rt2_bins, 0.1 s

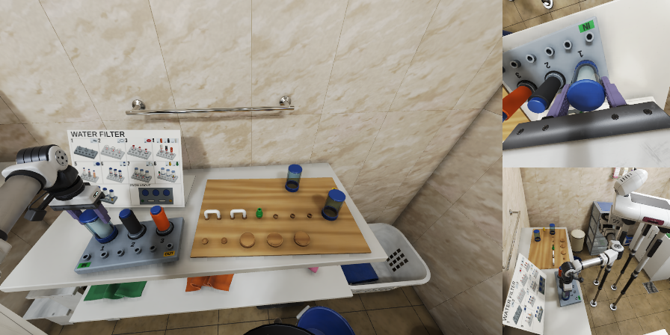R 419 594 940, 0 0 -100, -40 92 0, 56. Base. Head 20 39. Camera 250 30 1427, 73 27 -63, 34 -94 0

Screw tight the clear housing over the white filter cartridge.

0 128 128 128 128 128 85 145 128 128 128 128 128
